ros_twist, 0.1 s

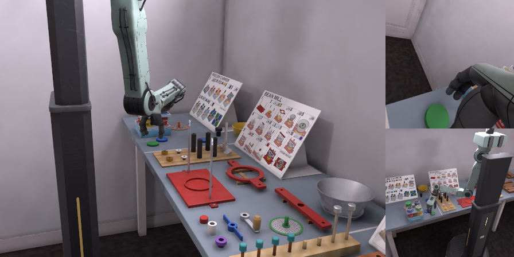R 243 403 57, 0 0 -100, -61 79 0, 75, tips 19 9 148, 31 103 150, 8 103 150, -13 48 80. Base. Camera -120 -1259 600, 31 91 -29, 95 -32 2

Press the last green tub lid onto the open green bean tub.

twist: {linear: {x: 0.002, y: 0.002, z: -0.089}, angular: {x: 0.00, y: 0.00, z: 0.00}}
gripper: {position: 0.068}
thumb: {thumb_x: 0.000, thumb_y: 0.037, thumb_z: 0.000}
index: {index_x: 0.000, index_y: -0.029, index_z: 0.000}
middle: {middle_x: 0.000, middle_y: -0.026, middle_z: 0.000}
ring: {ring_x: 0.000, ring_y: 0.000, ring_z: -0.031}
cmd_vel: {linear: {x: 0.000, y: 0.000}, angular: {z: 0.00}}
